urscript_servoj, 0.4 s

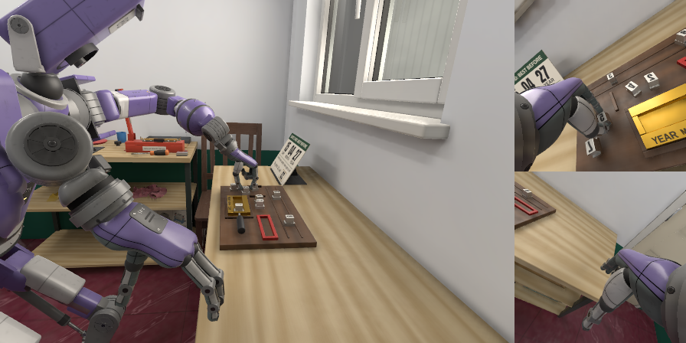R joints 36 71 10 136 60 -83 40, 440 -310 108, 0 0 -100, 100 0 0, 96, tips 15 -12 123, 21 106 124, 4 106 125, -13 107 122. L joints 140 67 -119 114 53 -57 72, 552 300 48, 0 0 -100, -98 -19 0, 12, tips 15 -28 124, 15 -66 125, 7 -44 74, -10 -40 66. Torso joints 292. Camera 528 -614 372, 7 96 -28, 100 -6 4
servoj([0.6306, 1.2431, 0.1677, 2.3707, 1.0421, -1.4480, 0.7031]) # right
rq_move(0) # right
set_thumb([0.015, -0.012, 0.123]) # right
set_index([0.021, 0.106, 0.124]) # right
set_middle([0.004, 0.106, 0.125]) # right
set_ring([-0.013, 0.107, 0.122]) # right
servoj([2.4490, 1.1734, -2.0829, 1.9876, 0.9234, -0.9954, 1.2595]) # left
rq_move(222) # left
set_thumb([0.015, -0.028, 0.124]) # left
set_index([0.015, -0.066, 0.125]) # left
set_middle([0.007, -0.044, 0.074]) # left
set_ring([-0.010, -0.040, 0.066]) # left
set_torso([0.292])

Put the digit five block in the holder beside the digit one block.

servoj([2.4408, 1.1718, -2.0833, 1.9879, 0.9129, -0.9918, 1.2677]) # left
rq_move(235) # left
set_thumb([0.015, -0.028, 0.125]) # left
set_index([0.015, -0.064, 0.125]) # left
set_middle([0.007, -0.044, 0.075]) # left
set_ring([-0.010, -0.041, 0.066]) # left
